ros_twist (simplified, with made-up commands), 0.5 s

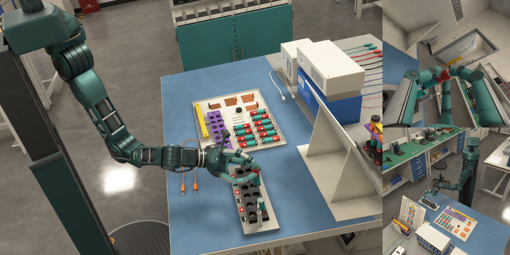R 419 -488 172, 57 -82 0, -71 -49 50, 18, tips 0 -19 152, 13 8 151, -16 9 151. Base. Camera 38 -1156 880, 26 78 -57, 89 -42 -18

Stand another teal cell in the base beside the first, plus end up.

twist: {linear: {x: 0.001, y: -0.001, z: -0.119}, angular: {x: 0.00, y: 0.00, z: 0.00}}
gripper: {position: 0.003}
thumb: {thumb_x: 0.000, thumb_y: 0.000, thumb_z: 0.000}
index: {index_x: 0.002, index_y: 0.002, index_z: 0.001}
middle: {middle_x: 0.000, middle_y: 0.000, middle_z: 0.000}
cmd_vel: {linear: {x: 0.000, y: 0.000}, angular: {z: 0.000}}
